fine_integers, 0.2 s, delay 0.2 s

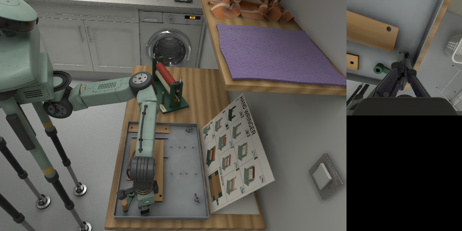R 452 -473 52, -1 -1 -100, -4 -100 1, 0. Base. Camera 371 -828 890, 29 64 -71, 93 -35 7
45176,-47320,5171,31348,-682,-83,0,0,0,0

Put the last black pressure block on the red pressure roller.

45985,-46408,4674,31394,-671,-110,2,-2,23,2
